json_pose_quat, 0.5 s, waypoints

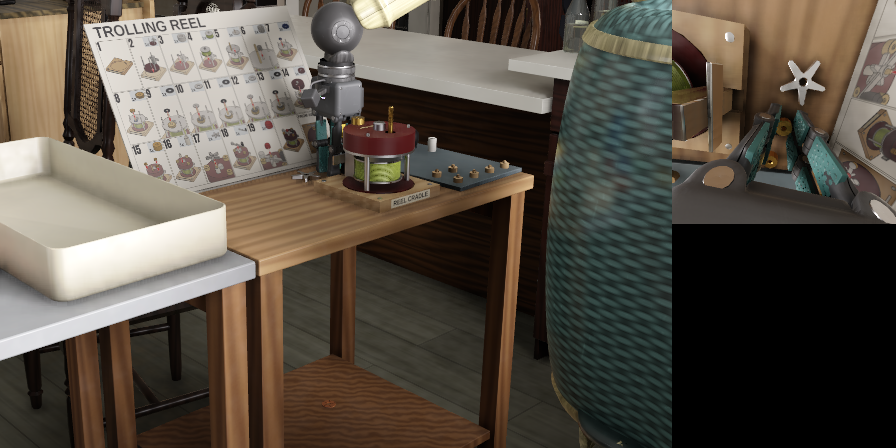R 716 -133 21, 1 0 -100, 98 -22 1, 19. Camera -363 1101 473, 62 -71 -33, -75 -66 1
{"arm": {"position": [0.716, -0.133, 0.021], "rotation": [0.003, 0.781, 0.624, 0.003], "gripper": 0.019}}

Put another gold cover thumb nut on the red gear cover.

{"arm": {"position": [0.716, -0.134, 0.029], "rotation": [0.005, 0.782, 0.623, 0.003], "gripper": 0.009}}
